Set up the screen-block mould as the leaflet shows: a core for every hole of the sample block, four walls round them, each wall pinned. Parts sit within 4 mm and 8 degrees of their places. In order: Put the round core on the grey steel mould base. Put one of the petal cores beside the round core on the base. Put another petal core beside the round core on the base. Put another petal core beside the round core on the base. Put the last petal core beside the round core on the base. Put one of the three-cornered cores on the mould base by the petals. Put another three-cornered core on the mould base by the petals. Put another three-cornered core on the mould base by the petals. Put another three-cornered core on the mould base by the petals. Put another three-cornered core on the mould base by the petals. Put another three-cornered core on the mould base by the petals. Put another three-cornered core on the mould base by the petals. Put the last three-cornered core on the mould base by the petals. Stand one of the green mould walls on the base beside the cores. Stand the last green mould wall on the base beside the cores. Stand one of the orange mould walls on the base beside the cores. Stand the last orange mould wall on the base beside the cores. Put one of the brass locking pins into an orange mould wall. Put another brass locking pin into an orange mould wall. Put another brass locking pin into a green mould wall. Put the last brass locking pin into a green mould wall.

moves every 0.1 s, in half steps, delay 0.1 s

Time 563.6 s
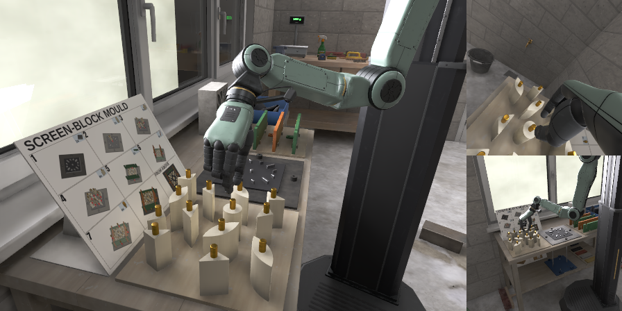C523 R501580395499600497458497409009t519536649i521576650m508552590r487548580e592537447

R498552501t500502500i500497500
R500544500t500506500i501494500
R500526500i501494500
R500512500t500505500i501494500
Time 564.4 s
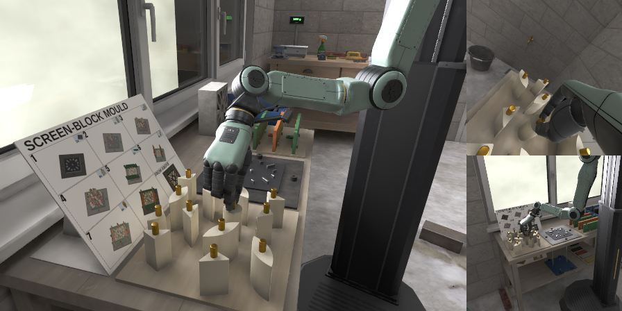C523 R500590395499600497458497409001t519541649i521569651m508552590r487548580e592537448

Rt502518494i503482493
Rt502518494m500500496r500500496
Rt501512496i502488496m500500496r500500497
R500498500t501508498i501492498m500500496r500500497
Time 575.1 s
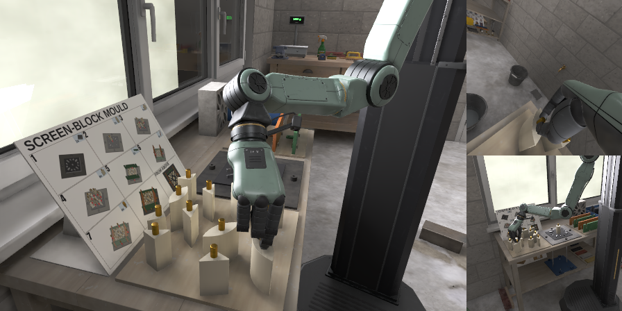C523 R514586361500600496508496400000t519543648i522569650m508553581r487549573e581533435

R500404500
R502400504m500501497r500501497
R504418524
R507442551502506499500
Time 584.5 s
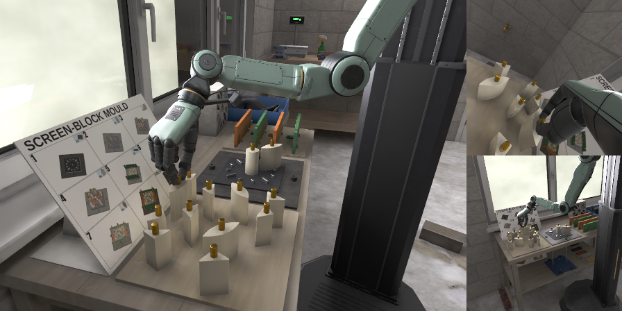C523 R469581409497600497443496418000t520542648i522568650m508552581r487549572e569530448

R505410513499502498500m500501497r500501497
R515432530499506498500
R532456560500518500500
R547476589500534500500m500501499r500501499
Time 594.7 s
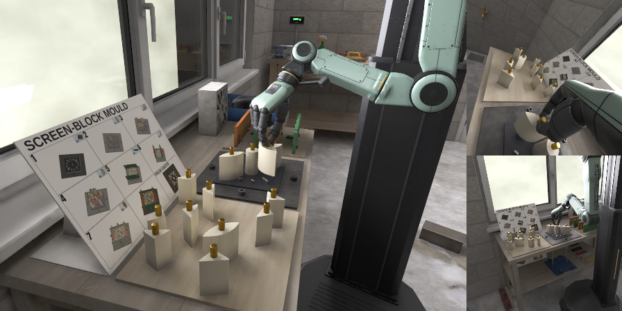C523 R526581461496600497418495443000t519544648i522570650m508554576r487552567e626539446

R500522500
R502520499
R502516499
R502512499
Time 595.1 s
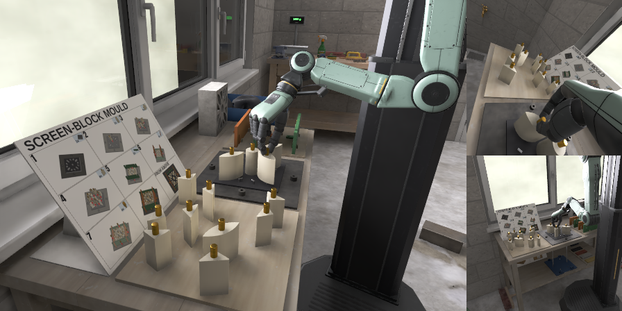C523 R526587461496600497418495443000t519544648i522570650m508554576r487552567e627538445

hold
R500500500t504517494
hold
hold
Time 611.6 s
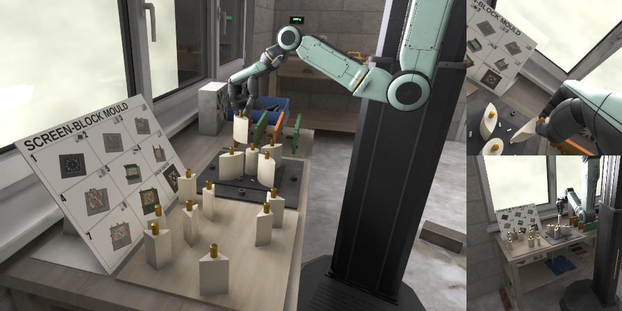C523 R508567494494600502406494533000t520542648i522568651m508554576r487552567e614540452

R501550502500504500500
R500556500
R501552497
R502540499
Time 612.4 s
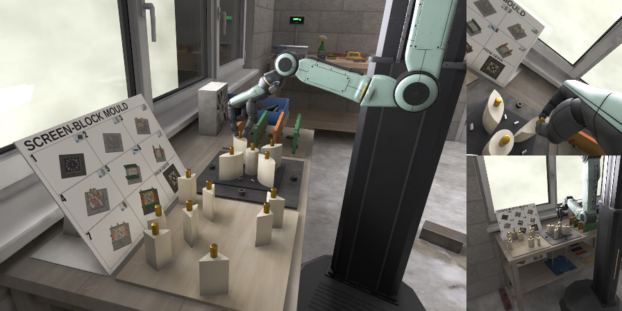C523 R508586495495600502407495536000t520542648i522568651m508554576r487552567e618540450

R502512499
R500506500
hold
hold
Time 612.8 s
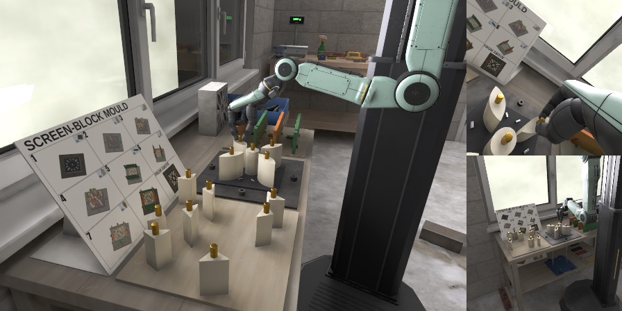C523 R508588495495600502407494536000t520542648i522568651m508554576r487552567e618539450

hold
R502500499t502509497i501491497
Rt500499500i500499500
R500500500i500501500
R500498500
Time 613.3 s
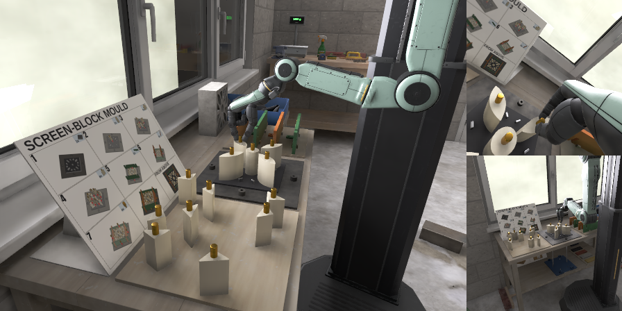C523 R508589495495600502407494536002t520540649i522569651m508554576r487552567e618539450

R500486500t500500499i500501500
R499468498t500499500
R495450489t500495500i499505499m500500501r500500501
R490444472500502500500t500494500i499508499m500501504r500498505
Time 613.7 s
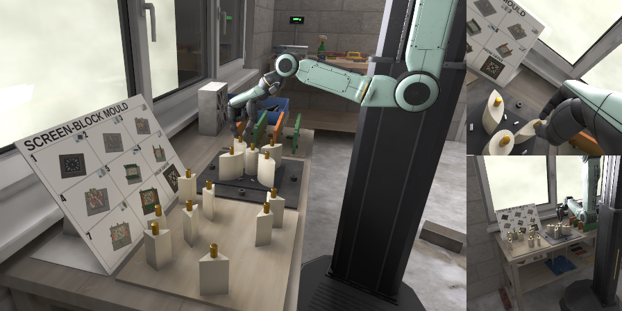C523 R508584494495600502407494536004t520539648i522570651m508554576r487552568e618539450

R475458441500504500500t500497500i499506499m500499508r500497508
R462476412499504498500i499503500m500499505r500497508
R457492399499506498500t500501500m500499507r500499506
R454500398500506500500m500498505r500500504
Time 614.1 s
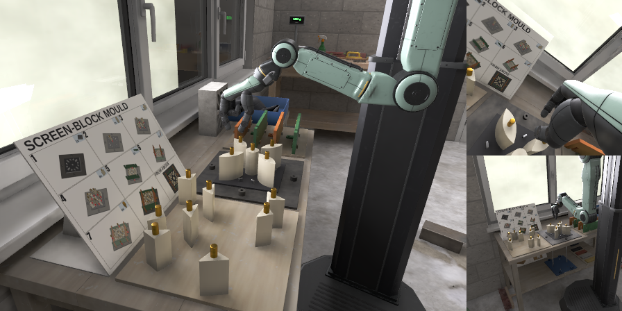C523 R501576479495600502408494539011t520535648i521577650m508553583r487548576e616540452

R455502393500506500500
R453500390497506499500m500500503
R451502386497508499500r500500501
R449504380497508499500
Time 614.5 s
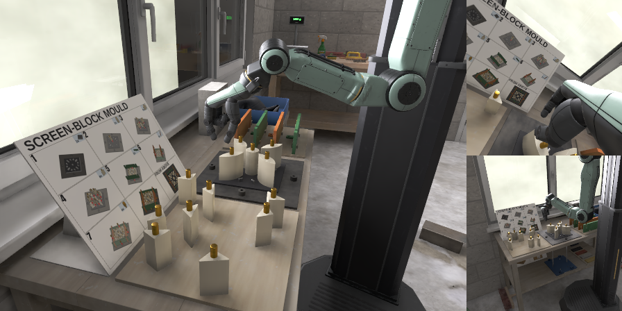C523 R491576456496600503410495544010t520535648i521577650m508552589r487549579e608540452

R447504375497508499500
R447502375498508501500
R449502376498506501500
R449502376499506498500
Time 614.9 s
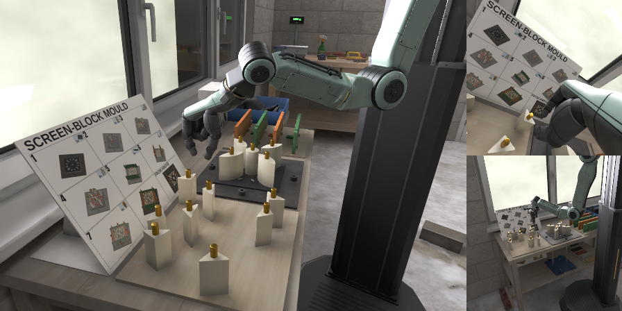C523 R479577428496600503414495550010t520535648i521577650m508552589r487549580e592537446

R447502377499508498500
R448502379497508499500
R454502391498506501500
R462500412498504501500
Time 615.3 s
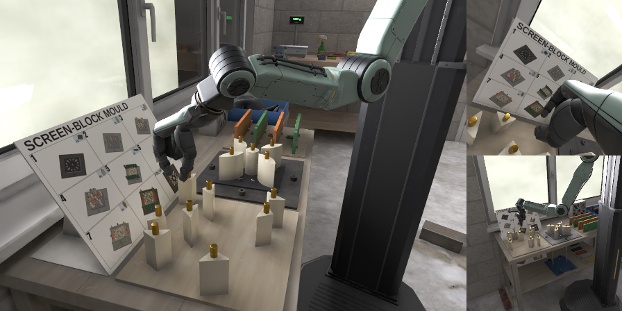C523 R468578401497600503417496555010t520535648i521577650m508552589r487549580e574529431

R474498433498504501500
R484498457
R491498478
hold
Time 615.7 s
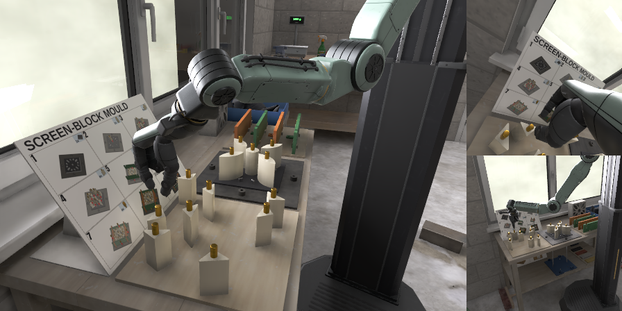C523 R463578388497600503418496557010t520535648i521577650m508552589r487549580e564521421

hold
hold
R500514500
R500528500
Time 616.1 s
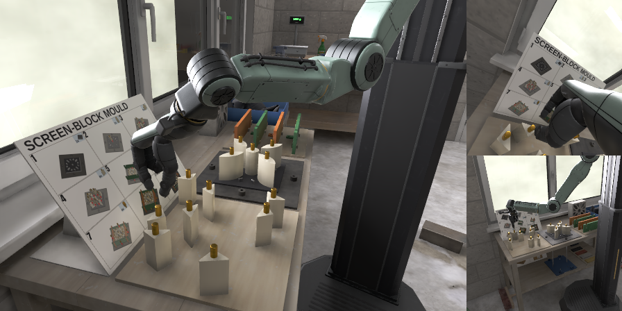C523 R462578388497600502418496557010t520535648i521577650m508552589r487549580e563521420

R500542500
R500550500t500501500i500499500
R500542500t500504500i500496500
R500526500
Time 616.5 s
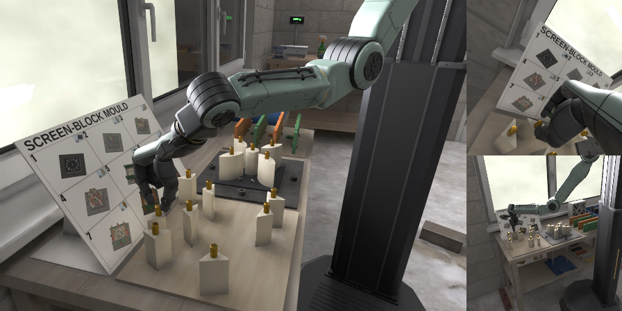C523 R462588388497600503418496557009t520536648i521576650m508552589r487549580e563520420

R502512499498500501500t500503500i501495500
Rt500503500i501495500
Rt500503500i501495500
Rt499503500i500495500
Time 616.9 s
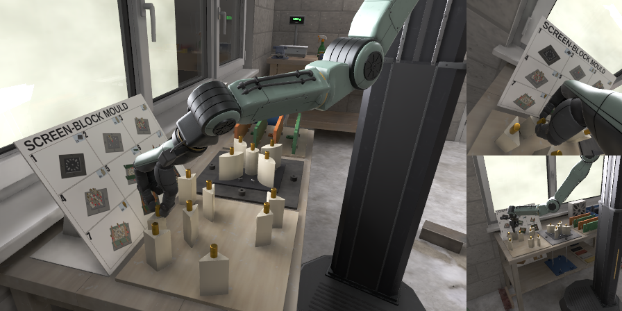C523 R462590388497600502418496557002t520540648i522570650m508552590r487549580e563520420

Rt500502499i500497499
Rt500508497i501491496m500500497r500500497
Rt502515495i503485494m500499496r500500496
Rt502517495i503484494
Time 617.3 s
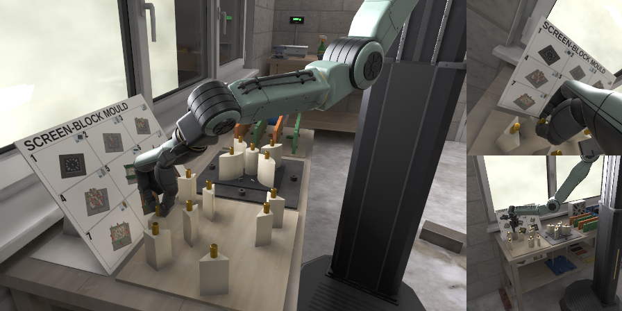C523 R462590388497600502418496557000t519541648i522568650m508552588r487549578e563520420

Rm500500496r500500497
Rm500500496r500500497
Rm500500496r500500497
Rm500500496r500501497
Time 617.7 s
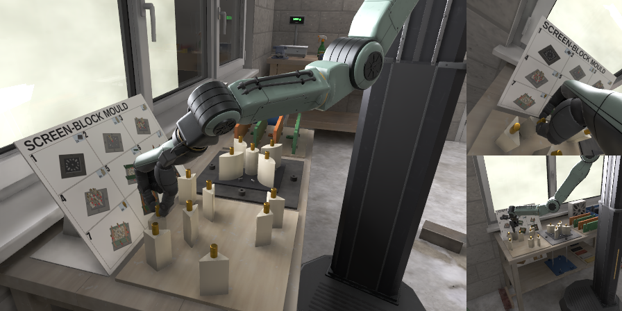C523 R462590388497600502418496557000t520542648i522568650m508552583r487549574e563520420

R500498500m500500496r500501497
R500488500
R501472502m500501497r500501497
R501448502
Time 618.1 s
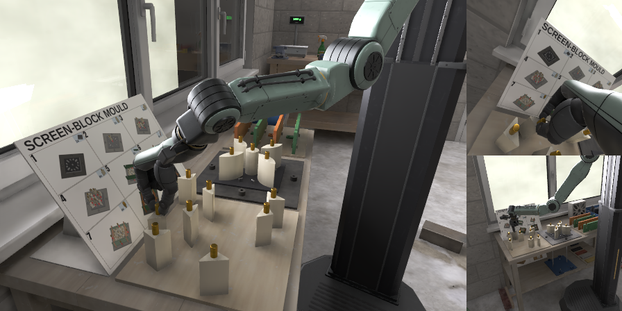C523 R462588388497600502418496557000t520542648i522568650m508552578r487550571e563520420

R500424500
R499406498m500501499r500501498
R501404502
R513418514
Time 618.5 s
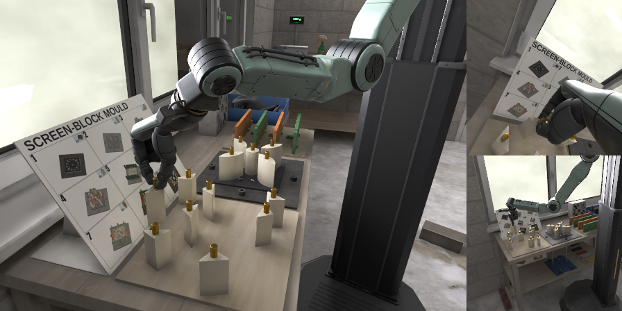C523 R462571388496600502418496557000t520542648i522568650m508553576r487551568e564521420

R527438532501498497500
R543464551501490497500
R553484564500482500500
R561494572500476500500
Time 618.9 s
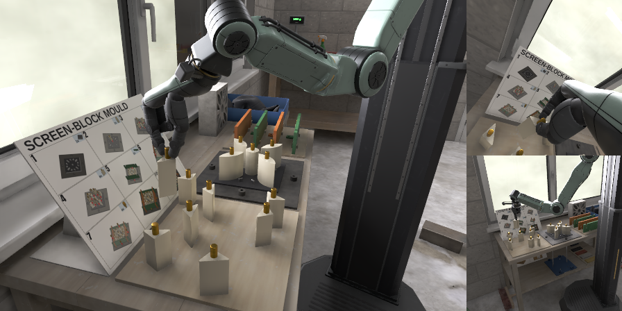C523 R469560396497600502415496553000t520542648i522568650m508554576r487551567e568525425

R568496578502472499500
R572500582502468499500
R576502587500466500500
R581502594500464500500
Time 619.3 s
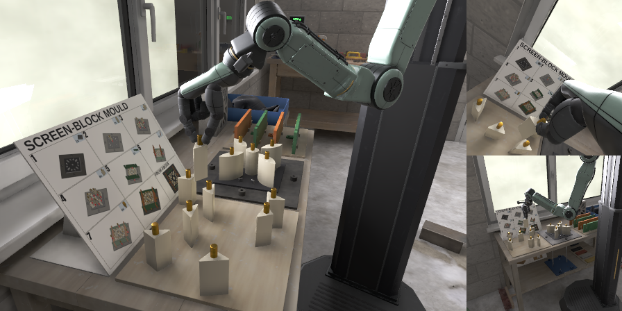C523 R485559413496600501405496532000t520542648i522568650m508554576r487551567e586535439

R581500594502464499500
R581500594502464499500
R573500584500468500500
R564500575500472500500t503515495
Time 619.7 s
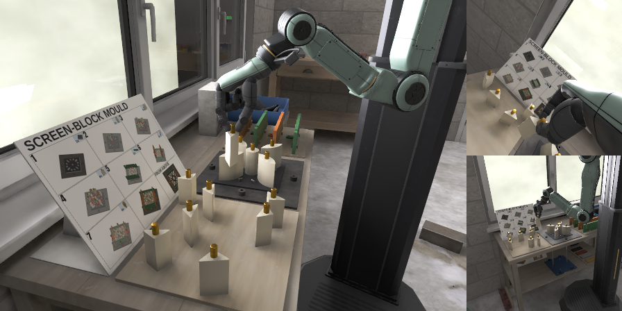C523 R503559434495600500400495505000t520542648i522568650m508554576r487551567e609540452

R559502568502474499500
R555502563502476499500
R551500559500478500500
R548500558500478500500
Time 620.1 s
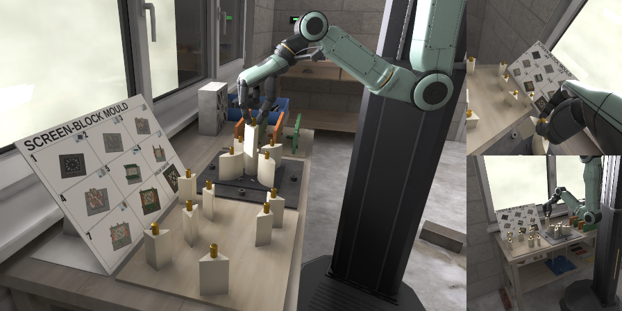C523 R516559448494600499401494485000t520542648i522568650m508554576r487551567e625539452

R551502559502482499500
R552506561502490499500
R552510561501496497500
R545524550
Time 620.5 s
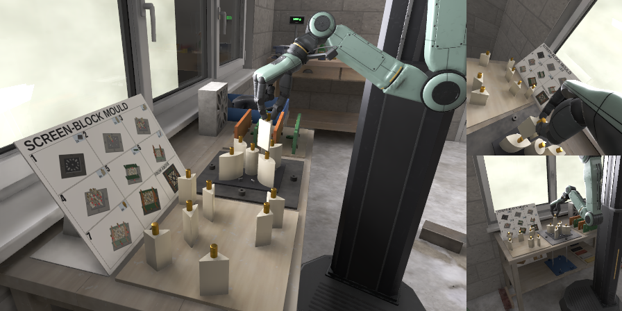C523 R527560461493600498404493474000t520542648i522568650m508554576r487551567e631538446

R534534538
R518532523
R507522510
R501512502
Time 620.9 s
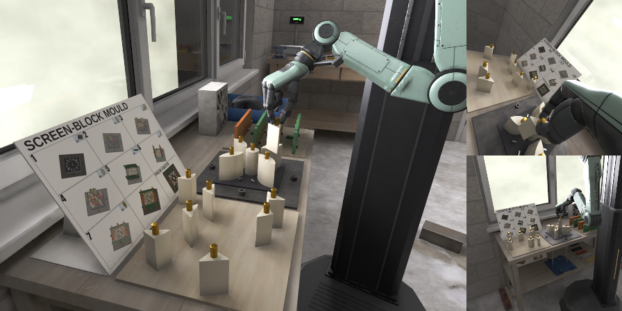C523 R533566468494600498404494474000t520542648i522568650m508554576r487551567e634537440

R500504500502500499500
hold
hold
R500508500
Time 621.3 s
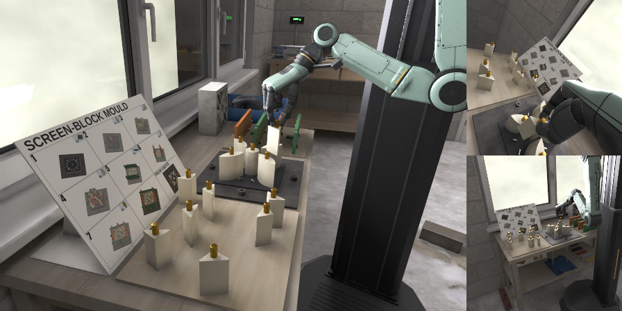C523 R533567469495600499404495474000t520542648i522568650m508554576r487551567e634537440

R499518498500502500500
R501536497502506499500
R502552499502506499500
R500556500
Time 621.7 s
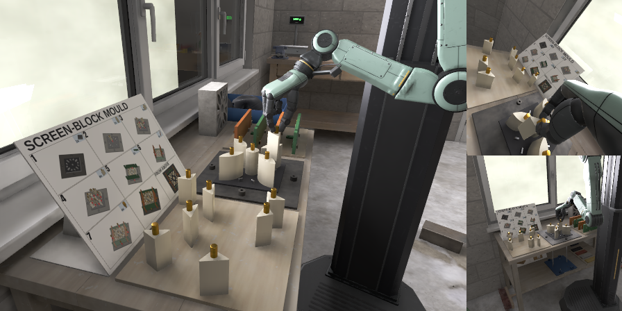C523 R533573468496600500403496476000t520542648i522568650m508554576r487551567e636536439

R500552500500502500500
R500540500
R502530499
R502524499
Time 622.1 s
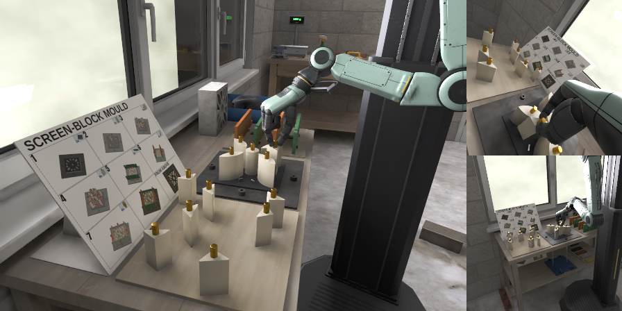C523 R533583468496600499403496477000t520542648i522568650m508554576r487551567e638535438

R500520500t504516495
R500516500
R500512500
R500508500
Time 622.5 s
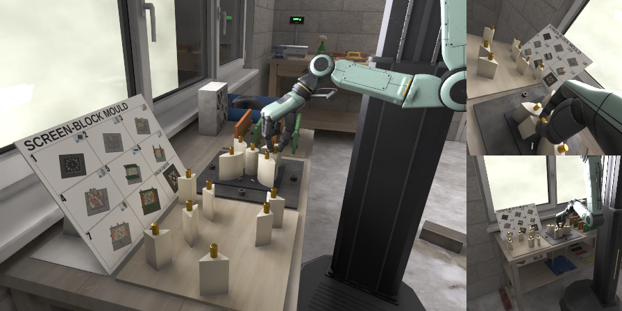C523 R533588468496600500403496477000t521542648i522568650m508554576r487551567e639535438

hold
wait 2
Rt501508498i501492498
R500500500t500501500i500499500
Rt500499500i500501500
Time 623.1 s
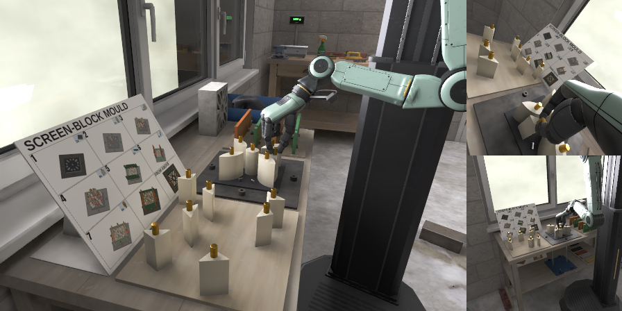C523 R533588468496600500403496477000t521542648i522569650m508554576r487551567e639535438

hold
R500488500t500499499i500500499
R499472498t500499500i500501500
R499454492500498500500t500496500i499504500
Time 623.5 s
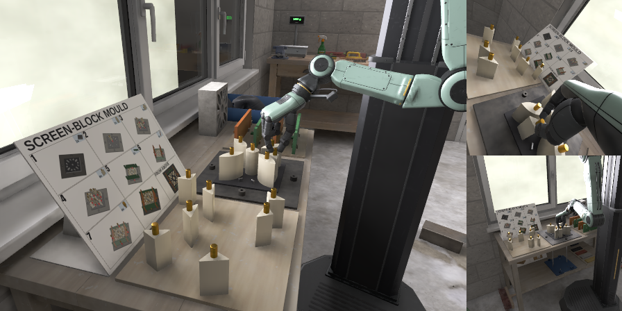C523 R533587468495600500403496477003t521540648i522570650m508554576r487551567e639535438

R496446480500494500500i499505500m500500502r500499502
R490456452500484500500i499504500m500501505r500498506
R485472424499474498500t499499500i499503500m500499505r500497508
R483488403499468498500m500499508r500498508
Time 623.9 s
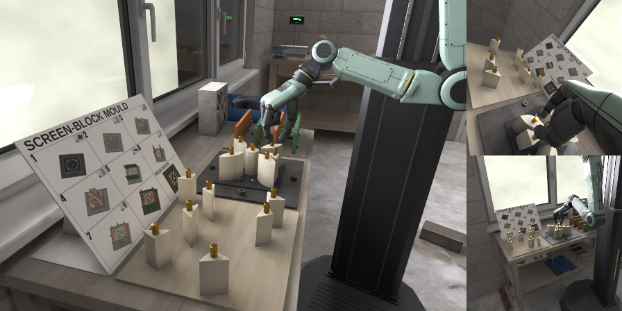C523 R532577461496600500405496469009t521536648i521575650m508554579r487550571e639535440

R481500393498464501500m500500505r500499506
R479504389497460499500m499501504r500500504
R478504388497460499500m499500503
R478504381497460499500m500500502
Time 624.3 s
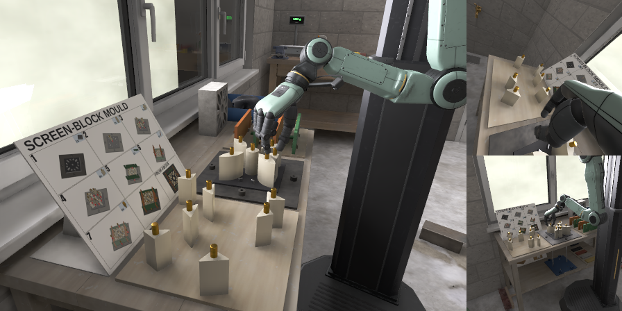C523 R527576437497600499417497444010t520536648i521577650m508553586r487548579e636537449

R478504377496458500500m500500502
R478504377496456500500m500500502
R478506381497458499500
R481504395498464501500
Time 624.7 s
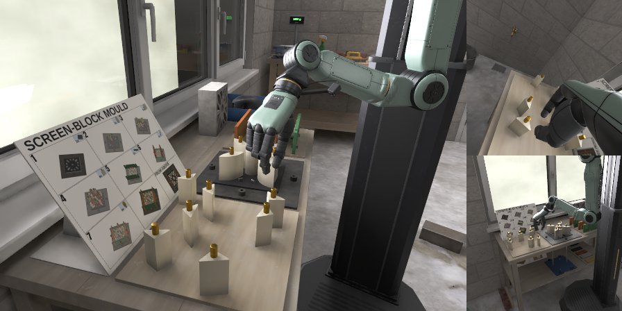C523 R522577411498600498439498421010t520536648i521577650m508553589r487548579e623539454

R485502413496470500500
R489502437496478500500
R492502462497486499500
R496502480498492501500
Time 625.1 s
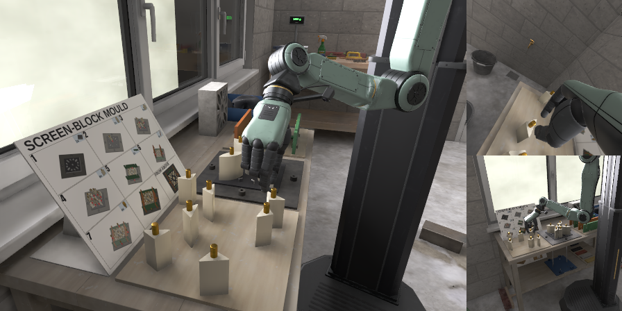C523 R519578394499600498456497410010t520536648i521577650m508553589r487548579e609540452

hold
hold
hold
R500512500
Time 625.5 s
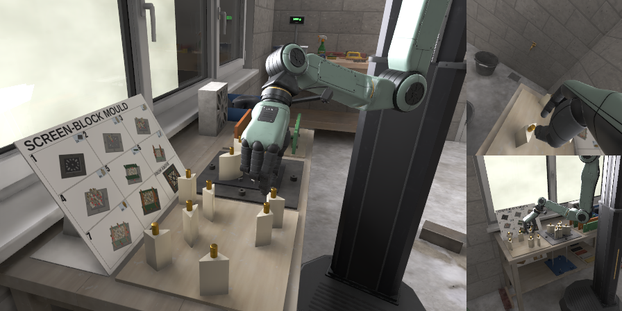C523 R519578392498600497458497409010t520536648i521577650m508553589r487548579e608540451

R500526500
R500542500
R500550500i500499500
R500542500t500504500i501495500
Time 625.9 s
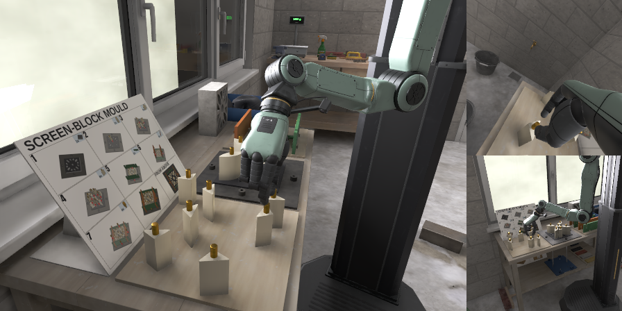C523 R519585392499600497458497409010t520536648i521577650m508553589r487548579e608540451

R500526500
R502512499i500495500
Rt499503500i500495500
Rt499503500i500495500
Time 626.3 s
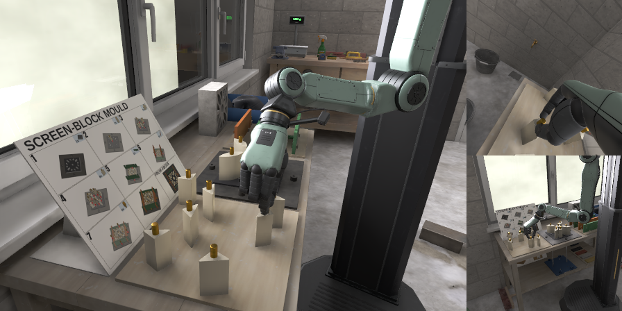C523 R519590392498600497458496409003t520540648i521571650m508553589r487548579e609540451

R500500500499500498500t500503500
Ri501496498
R501500502500500500500t501509497i502489496m500499497r500501497
Rt502516495i503484494m500500496r500500496
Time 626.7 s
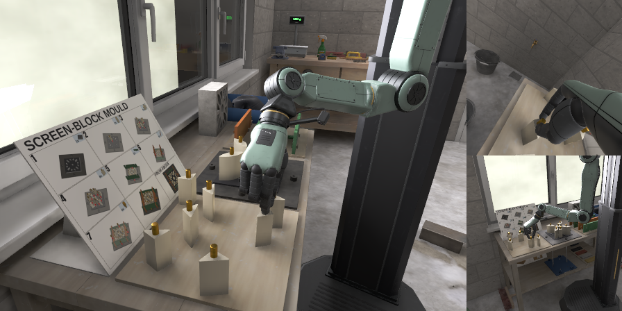C523 R519590392499600497458496409001t520541649i522569650m508553589r487548579e609540451

R500500500t502517494i503484494
Ri503483494m500500496r500500497
Rm500500496r500500497
Rm500500496r500500497
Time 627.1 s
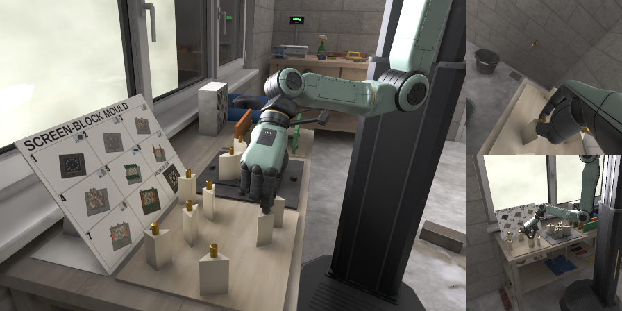C523 R519590392499600497458496409000t520542648i523568650m508553584r487549574e609540452

Rm500500496r500501497
R500498500m500500496r500501497
R500488500
R500474500m500501497r500501497
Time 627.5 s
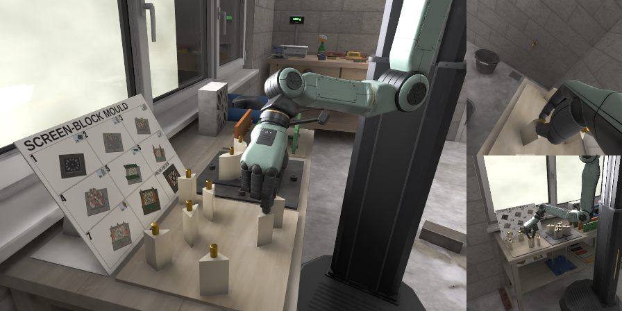C523 R519590392499600497458496409000t519542648i523568650m508553579r487549570e609540451

R500452500
R500430500
R498412501t503516495r500502499
R499406503
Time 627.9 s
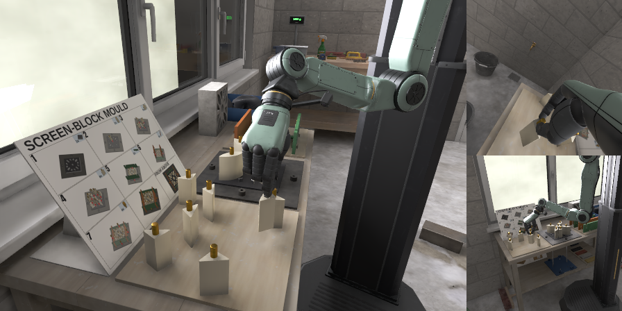C523 R519577392498600496458496409000t519542648i523568650m508554576r487550568e608540451

R502418514
R507438532499502498500
R511458563499510498500
R517476591500518500500
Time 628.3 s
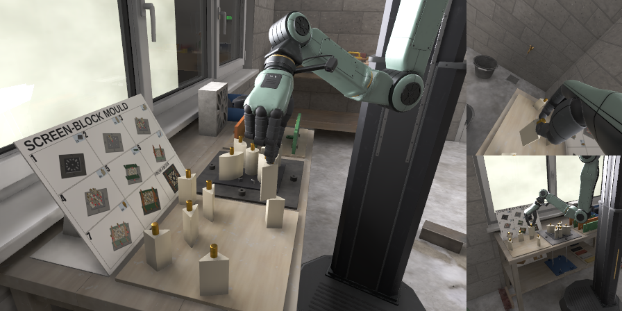C523 R520561397498600496456495410000t520542648i523568650m508554576r487552567e605539450

R522490612500524500500
R523498621502528499500
R524502618502528499500
R521502611502526499500t504517495
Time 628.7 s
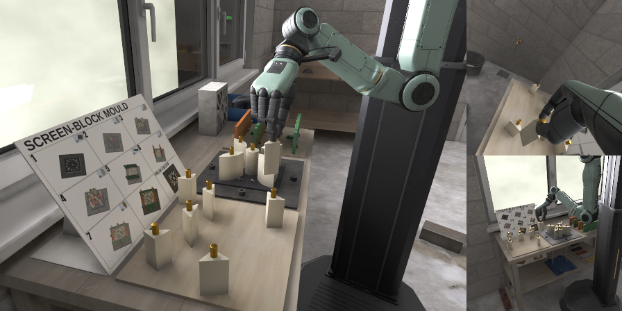C523 R525559422497600495440495420000t520542648i523568650m508554576r487552567e617540453

R519502607502526499500
R521502604502526499500
R520502602502524499500
R519500601502524499500
